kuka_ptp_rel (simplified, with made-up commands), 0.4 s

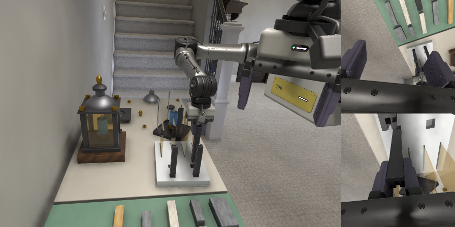R joints 91 24 -102 113 86 -79 9, 428 -40 193, 0 0 -100, 99 -16 0, 20. L joints 121 59 -97 93 107 -108 86, 498 383 483, 0 0 -100, 77 -64 0, 94. Torso joints 398. Base. Camera 741 629 603, -26 -86 -43, -96 26 7

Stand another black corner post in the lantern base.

R: PTP_REL {A1 9.48, A2 3.87, A3 6.89, A4 3.28, A5 11.92, A6 -6.67, A7 -4.36}
R: GRIP(10.5)
L: PTP_REL {A1 0.15, A2 -0.12, A3 0.06, A4 -0.16, A5 0.12, A6 -0.19, A7 0.01}
SET_torso({t1 -2.1})
